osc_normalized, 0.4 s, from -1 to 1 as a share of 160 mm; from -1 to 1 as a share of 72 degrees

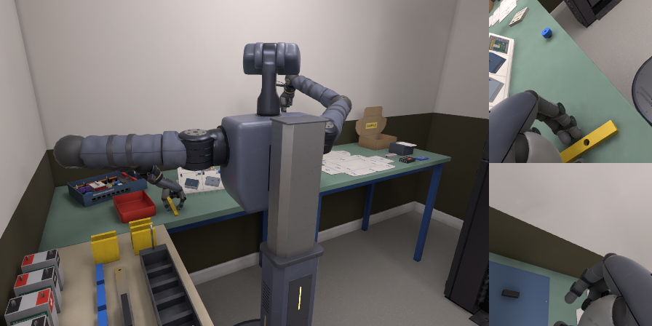R 654 -446 332, 6 -6 -100, 94 -34 7, 12, tips 15 28 124, 15 66 125, 6 44 74, -10 40 66, -22 39 59. L 371 248 15, 0 0 -100, 0 100 0, 23, tips 15 -27 125, 23 -66 126, 6 -66 125, -10 -40 66, -22 -39 59. Base. Camera -701 431 547, 86 -40 -31, -42 -91 1

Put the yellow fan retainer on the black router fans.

[0.000, 0.000, 0.000, 0.000, 0.000, 0.000, 0.74, 0.000, 0.000, 0.000, 0.000, 0.000, 0.000, 0.000, 0.000, 0.000, 0.000, 0.000, 0.000, 0.000, 0.000, 0.000, 0.000, 0.000, 0.000, 0.000, 0.000, 0.000, 0.80, -0.001, -0.048, -0.004, 0.000, 0.051, 0.000, 0.000, 0.041, -0.002, 0.000, 0.000, 0.000, 0.000, 0.000, 0.000, 0.000, 0.000, 0.000]
